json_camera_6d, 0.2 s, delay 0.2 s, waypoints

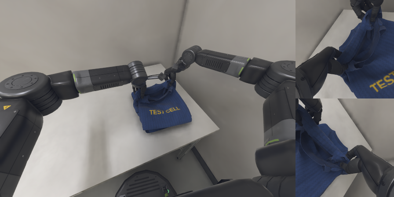R 141 -94 674, 10 74 66, -68 -43 59, 0, tips 20 42 123, 20 59 127, 5 56 124, -12 47 119, -28 53 109. L -30 -13 614, 0 77 63, 3 63 -77, 3, tips 14 -43 124, 22 -61 125, 4 -62 125, -12 -54 120, -27 -58 109. Base. Head -12 45. Camera 1364, 1 -67 -75
{"right": {"position": [0.141, -0.094, 0.674], "rotation": [-0.724, 0.510, -0.465, -0.683, -0.434, 0.587], "gripper": 0.000, "thumb": [0.020, 0.042, 0.123], "index": [0.020, 0.059, 0.127], "middle": [0.005, 0.056, 0.124], "ring": [-0.012, 0.047, 0.119], "little": [-0.028, 0.053, 0.109]}, "left": {"position": [-0.030, -0.013, 0.614], "rotation": [1.000, -0.018, 0.024, 0.030, 0.635, -0.772], "gripper": 0.003, "thumb": [0.014, -0.043, 0.124], "index": [0.022, -0.061, 0.125], "middle": [0.004, -0.062, 0.125], "ring": [-0.012, -0.054, 0.120], "little": [-0.027, -0.058, 0.109]}, "base": [0.000, 0.000, 0.000], "head": [-0.208, 0.785]}

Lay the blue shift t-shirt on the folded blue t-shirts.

{"right": {"position": [0.133, -0.098, 0.697], "rotation": [-0.724, 0.509, -0.465, -0.684, -0.443, 0.580], "gripper": 0.000, "thumb": [0.020, 0.073, 0.106], "index": [0.020, 0.035, 0.116], "middle": [0.005, 0.048, 0.121], "ring": [-0.012, 0.047, 0.119], "little": [-0.028, 0.054, 0.109]}, "left": {"position": [-0.034, -0.013, 0.630], "rotation": [1.000, -0.019, 0.024, 0.031, 0.638, -0.770], "gripper": 0.001, "thumb": [0.020, -0.076, 0.105], "index": [0.020, -0.042, 0.118], "middle": [0.005, -0.052, 0.121], "ring": [-0.012, -0.052, 0.120], "little": [-0.027, -0.058, 0.110]}, "base": [0.000, -0.001, 0.000], "head": [-0.209, 0.795]}
